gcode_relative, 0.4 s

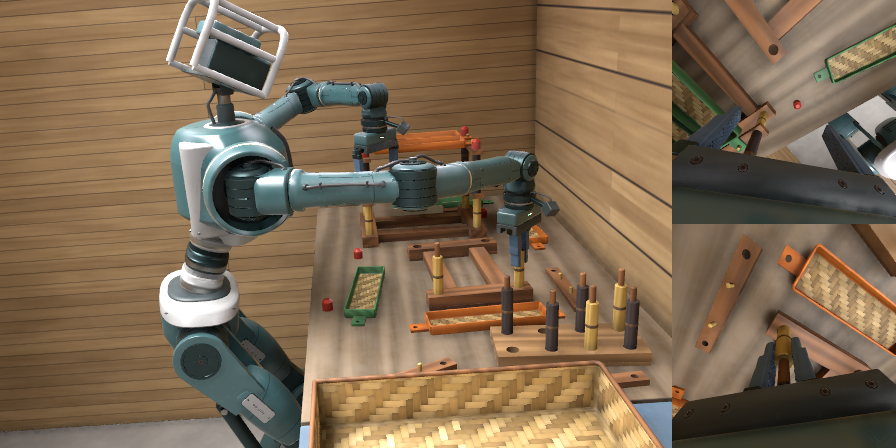R 614 -207 896, 0 -1 -100, -81 -58 0, 21. L 401 170 1019, 0 1 -100, -87 -50 0, 110. Base. Camera -26 -1527 1478, 17 93 -31, 98 -20 -8

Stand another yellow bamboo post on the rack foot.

T1 G91 G1 X0.0 Y0.0 Z0.4 A0.2 B-0.3 C0.0 S35.6
